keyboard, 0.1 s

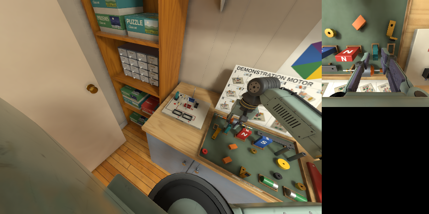R 378 480 332, 0 100 0, -85 0 53, 31. Base. Camera 561, 0 72 69, 100 0 0

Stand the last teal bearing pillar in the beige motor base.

> f6
